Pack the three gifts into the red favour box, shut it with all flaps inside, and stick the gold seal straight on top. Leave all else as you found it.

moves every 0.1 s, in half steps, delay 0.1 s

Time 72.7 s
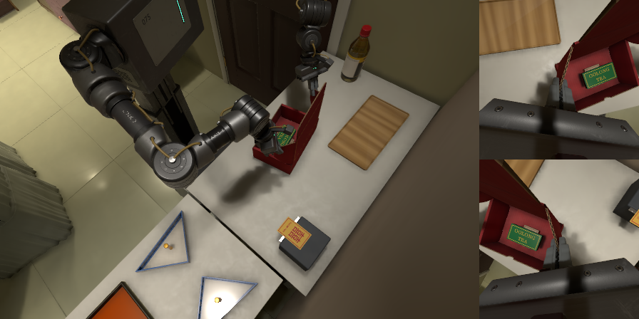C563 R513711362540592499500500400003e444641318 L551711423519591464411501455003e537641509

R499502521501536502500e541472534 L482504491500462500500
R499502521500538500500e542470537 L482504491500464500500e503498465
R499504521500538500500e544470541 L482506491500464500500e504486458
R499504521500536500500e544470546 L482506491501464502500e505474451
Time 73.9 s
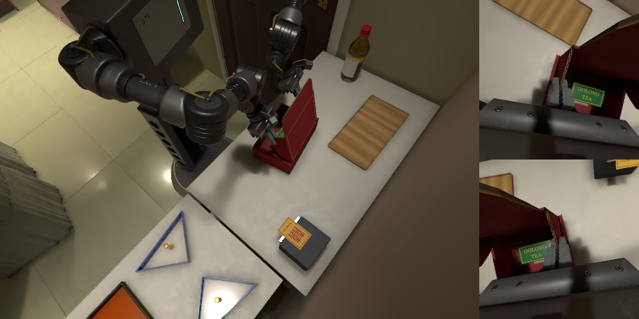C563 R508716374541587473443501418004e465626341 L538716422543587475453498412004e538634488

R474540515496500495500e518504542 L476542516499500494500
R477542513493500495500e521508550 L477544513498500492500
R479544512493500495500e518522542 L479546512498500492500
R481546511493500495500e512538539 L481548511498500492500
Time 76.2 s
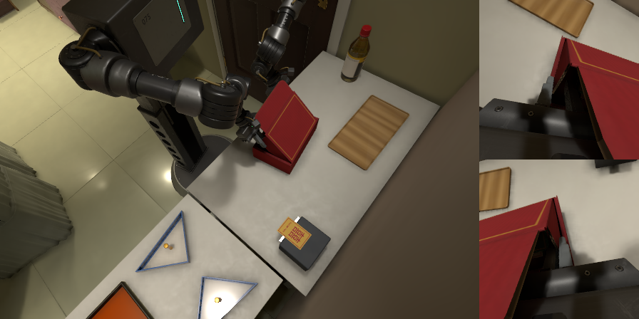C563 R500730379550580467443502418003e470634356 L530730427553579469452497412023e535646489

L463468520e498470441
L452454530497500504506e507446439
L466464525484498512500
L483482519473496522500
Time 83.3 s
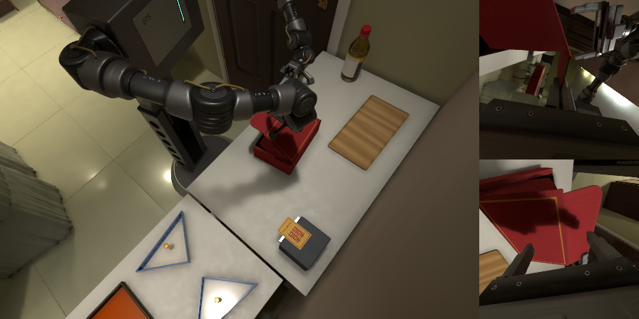C563 R517707394482581555424453545100e469627349 L514709427442500418510401493003e524662530

R501536544505510502500
R490530531 L498504501494500492500
R492520515496500491500e487510473 L500514500482500476500
R495512507491500486500 L501520497473500462500
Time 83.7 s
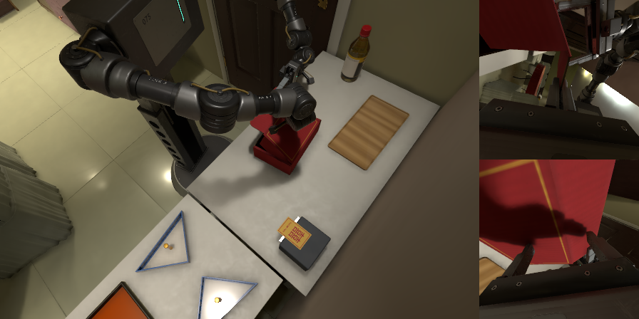C563 R519714404485577562431447549100e469635354 L514709428442500418508401494003e524662530

R494510505491500486500 L502522495468498456500
R495510504491500486500 L505522493468498456500
R495510503491498486500 L507522492468500456500
R493510503490498485500 L509520491468500456500
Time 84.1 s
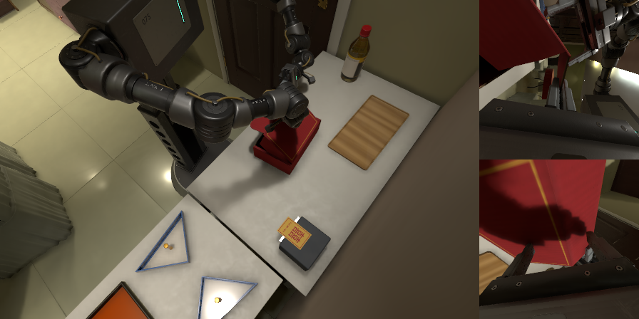C563 R518715405492582557427456552100e467635347 L514713428442500418485402511003e524664528

R493510503490498485500 L508520489468498456500
R494512505488500484500 L510518489468498456500
R494512505488500484500 L512516488469500457500
R493514503487498482500 L514516487468500456500
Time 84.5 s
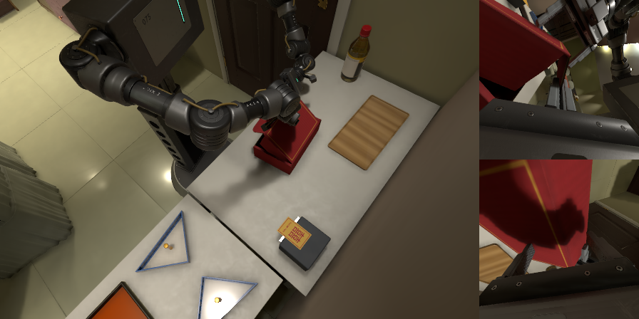C563 R518717405503587549422472556101e464636342 L516719427442500418454417532003e524666523

R495514503489498481500 L515514486468500456500
R495512503490498485500 L512510488474500464500
L506504490484500481500
R496506502499498498500
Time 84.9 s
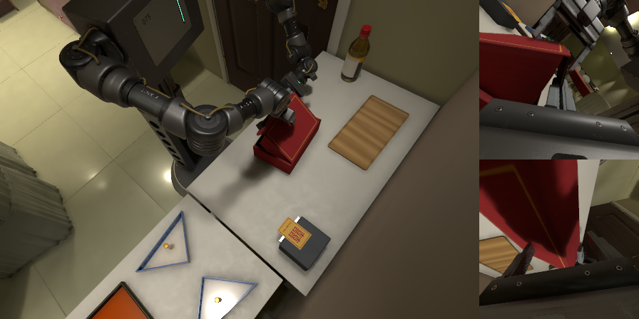C563 R517719406515590541419488558101e462637339 L519722425442500418434442547003e524669518

hold
hold
L492490502510500517510
L487482506523500535500
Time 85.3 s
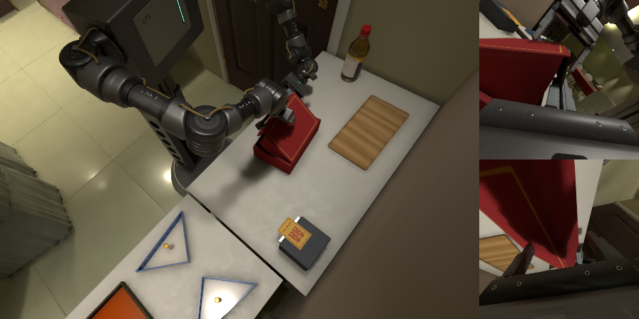C563 R517719406517590540419490558101e462637339 L519722424442500418432444548003e524669517

L484478508530500545500
L489480514528500544500
L514488542518500529500
L544494565510500511500
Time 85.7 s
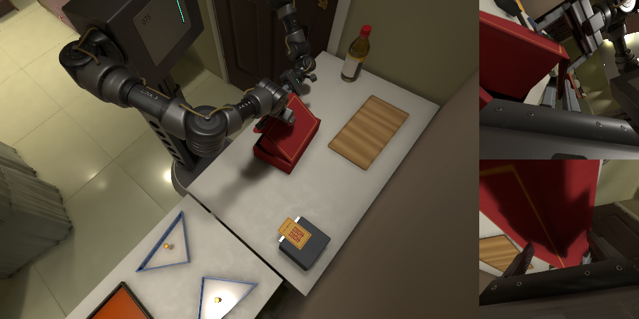C563 R517719406516590540419489557101e462637339 L517719426443500418451420535013e524666523

L570484562517498494500
L582472536529498486487
L587470496537496485500
L584482462541494483500
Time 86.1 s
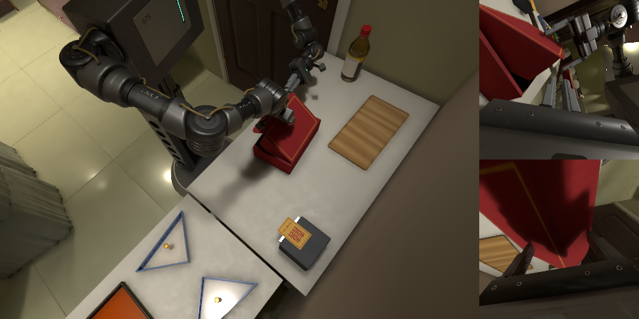C563 R517719406516590540419489557101e462637339 L529715437444510418451416523013e527657529

L575498435542494482500e544428426
L567512422542494482500e538442407
L555524412541492483500e529454393
L543532409540490481500e519464391
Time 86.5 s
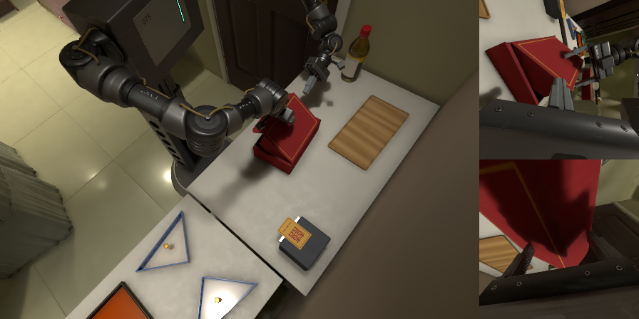C563 R517719406516590541419489557101e462637339 L543714428449536422442419500000e536643515

L535540406542490480500
L528544409542490480500
L519550409540490481500
L511556413539488479500
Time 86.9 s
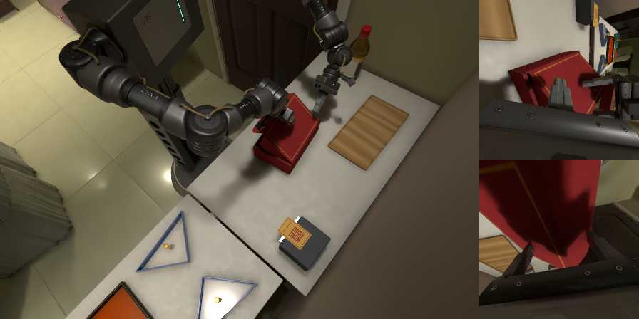C563 R517719406516590541419489557101e462637339 L552721410460563433433430474000e538637491

L503564414539488479500
L497560424537488480500
L494542450525492488500
hold
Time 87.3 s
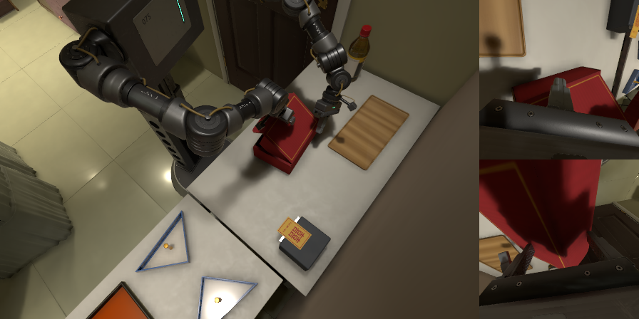C563 R517719406516590541419488557101e462637339 L554734390477585453427453450000e530639464

hold
hold
hold
hold
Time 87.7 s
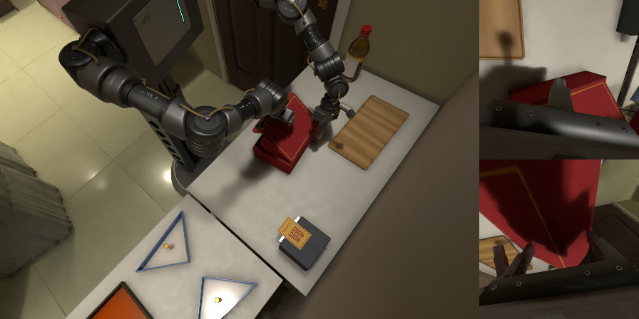C563 R516719406516590541419488557101e462637339 L554736388479588457427457447000e528640459

hold
L498500496
hold
hold
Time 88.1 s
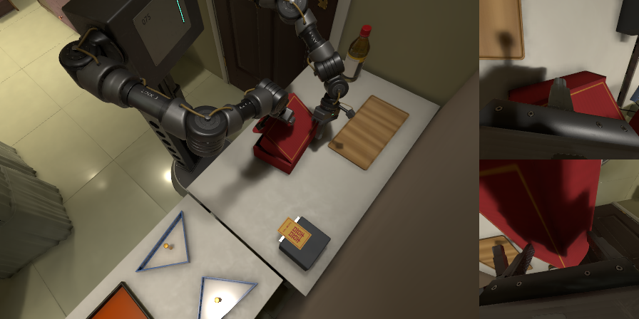C563 R517719406516590541419488557101e462637339 L554736388479588457427457447000e528640459

hold
L487518500499500498500e500518504
L474534501e496528511
L469532506e501522515
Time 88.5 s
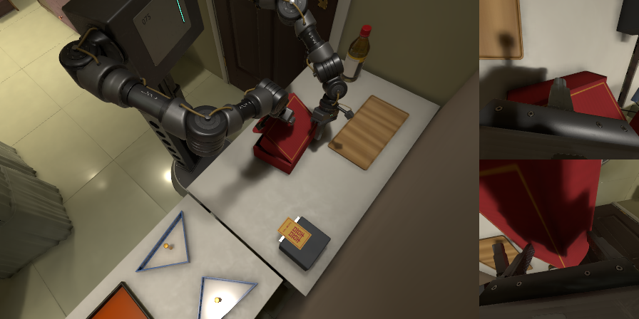C563 R517720406516590541419488557101e462637339 L552738388480588457427457447000e528641459

R500502500499500498500 L477516509
R502506499494500492500 L484508508
R503514496488500484494
R503518496485500478500
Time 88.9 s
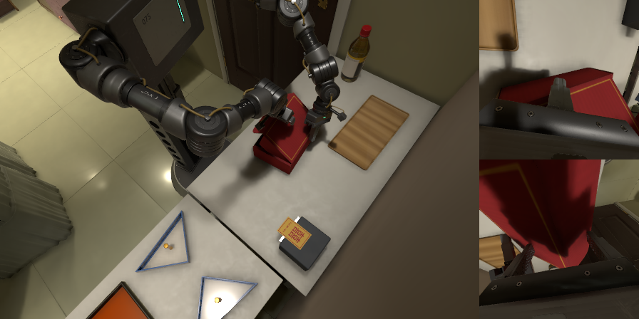C563 R517720406517590540418491557101e462637339 L548741389480588456426457447000e528644462

R503520496482500476490
R501522497480500472500
R502524499479498470490
R504524498478498468492e499518507
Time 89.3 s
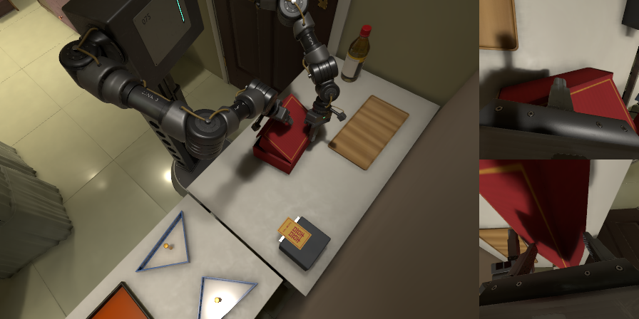C563 R517724406535590527419514557082e461640338 L548741389480588456427457447000e528644463

R502526499479500470500e501520511
R502516499486500480500e502512508 L500500500
R502508499
hold
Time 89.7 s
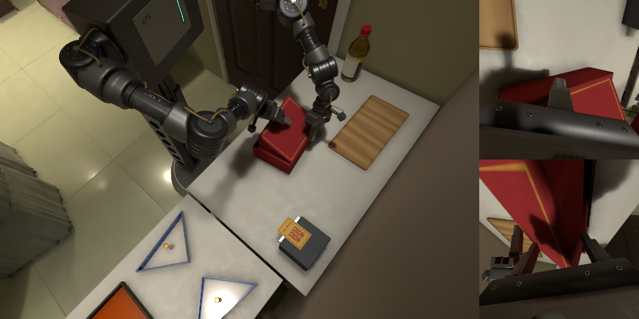C563 R517728406549585517422534553080e461643340 L548741389480588457427457447000e528644463

R501502497499500498491
hold
hold
R504500498
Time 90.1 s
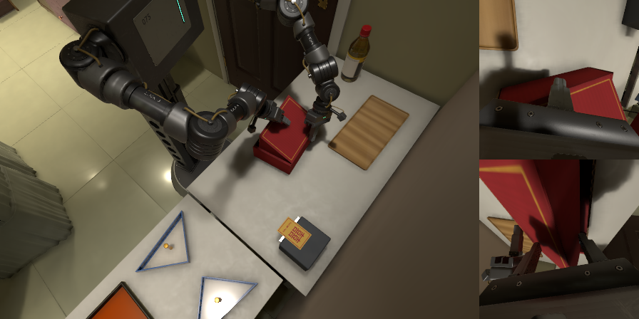C563 R517728405550585517423534553072e461643339 L548741389480588457427457447000e528644463

hold
hold
R502506499496500495500
R500512500493500490500
R498518501492500488500
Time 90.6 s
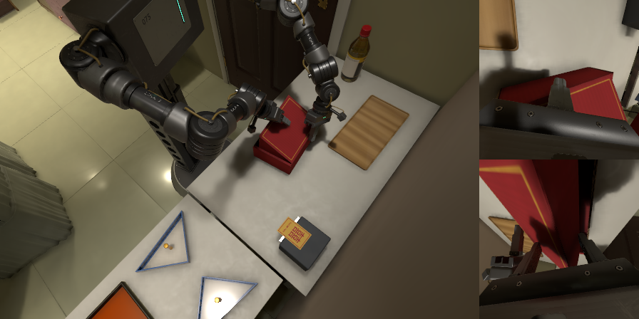C563 R517728405550585516423536553071e461644340 L548741389480588457427457447000e528644463

R498518501492500488500
R498518501492500488497
R497518504493500490509
R497512504502500504500
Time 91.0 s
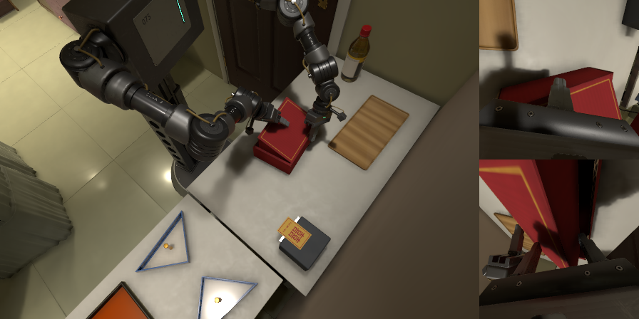C563 R517732406558581512426545551072e460647341 L548741389480588457427457447000e528644463

R494508505511500519510
R490508507518500529506
R488510508521500530503e500492496
R485516510521500530500
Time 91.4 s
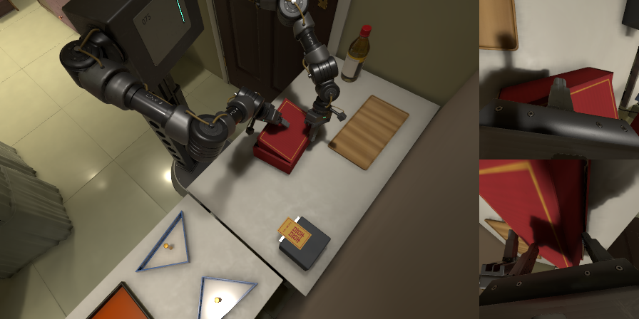C563 R515733407551585516423536553083e460648341 L548741389480588457427457447000e528644463

R485520511521500530507
R488528508514500520500
R490534507
R494530505
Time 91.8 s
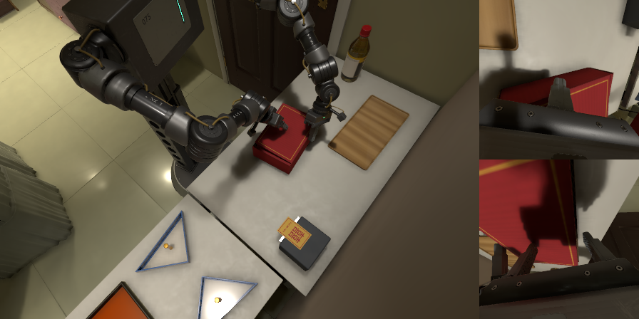C563 R513738408536589527419516556088e459649340 L548742389480588457427457447000e528644463

R495522503
hold
hold
R496510502
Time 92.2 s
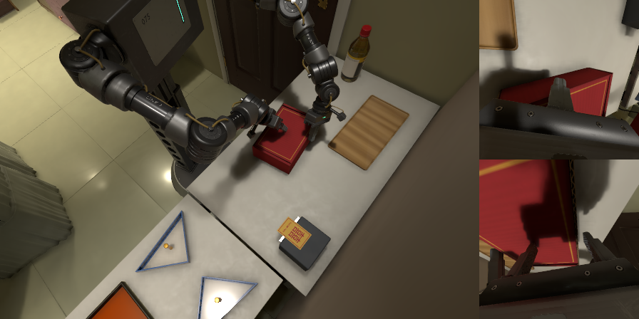C563 R513740408537589527419517556088e458652341 L547741389480588457427457447000e528644462

hold
hold
R466504474493500495500 L500478513494520487500
R436496444486502485500e462496438 L497458526487540473500
R419488423483504477500e445496422 L487452537485548465500e538444570
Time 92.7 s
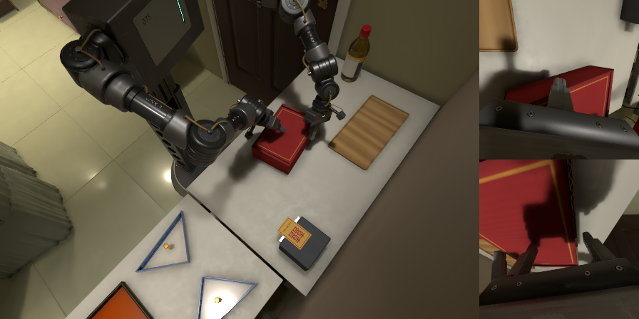C563 R509741405540589523420522556087e457652339 L548739391481588456420460455000e529642464

R423482422481506474500e440500425 L471460541487550464500e530454572
R427484417480506472500e432506428 L463466542487550464500e525468570
R437486415481506474500e424508430 L462470540487548464500e519470564
R452490414480504476500e420508434 L463476540489544468500e516476557
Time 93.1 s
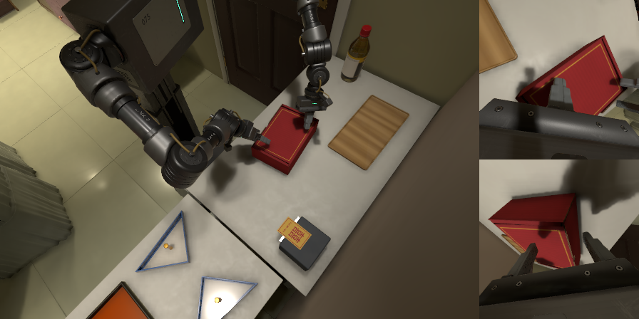C563 R493737389557582509428544554087e445652324 L542731399488587453402481490000e536632479

R461492414481504478500e407522440 L466480536493542470500e509484551
R471494407480506476500e393540447 L474486525494532478500
R482496398479506475500e384556460 L485492511497516488500
R500498389477506475460e387560476 L495498503
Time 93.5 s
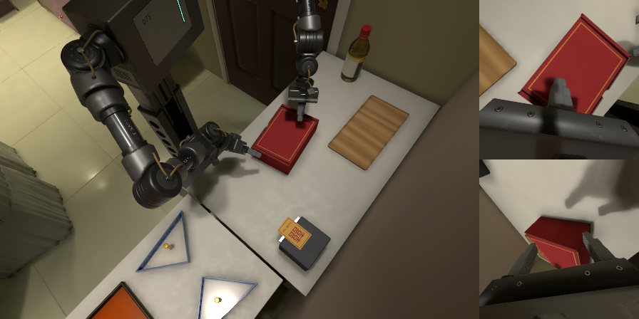C563 R486736371569572496438562549087e426656311 L536727405492586450401500516000e539629489

R517500383476508474460e411550489
R533502387475508472460
R542504389474508473460
R549506393474508473463
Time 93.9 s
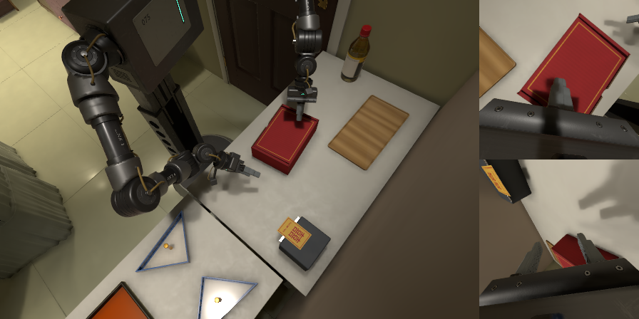C563 R489736348579558481452578540061e409665308 L536727405492586450401501516000e539628490

R552506395475510474500e505520515
R552506395475510474500e514522520
R550504396475510474500e517524523
R546504396473510475500e517530527
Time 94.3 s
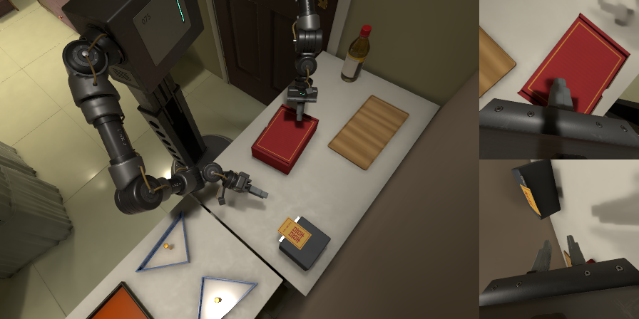C563 R498738326586539467469591528031e408669310 L536727405492586450401501516000e539628490

R544504397474510477500e520534533
R535502419481508483500
R520498457489504490500
hold
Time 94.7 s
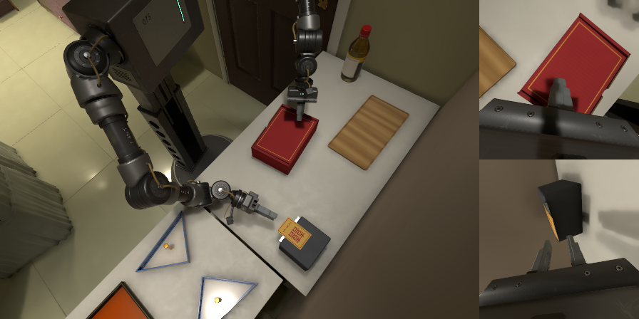C563 R505739309587523457482597515031e412675316 L536727405492586450401501516000e539628490

hold
hold
hold
hold
hold
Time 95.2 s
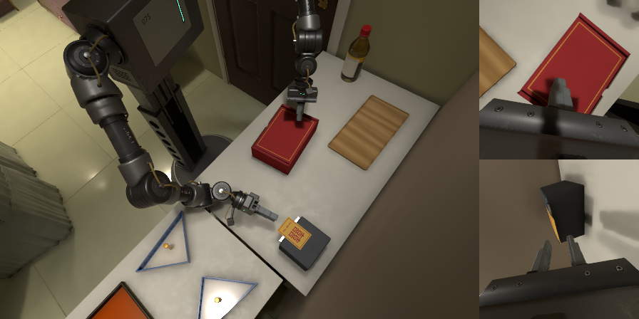C563 R506739307588521456484598514031e412675316 L536727406492586450401501516000e539628490

L501500502
R498498501
hold
hold
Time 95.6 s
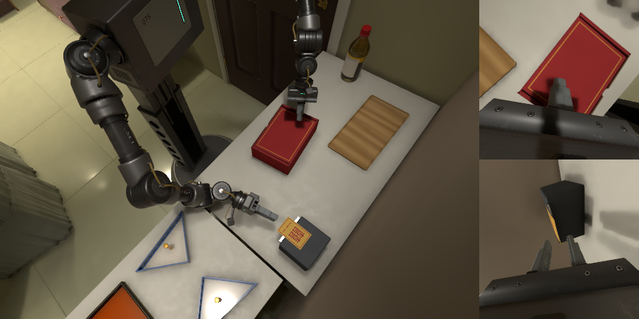C563 R506739307588521456484598514031e412675316 L536727406492586450401501516000e539628490

hold
R509500491500500500490
R520500482 L500500500
R525500477
R525502477502500499500
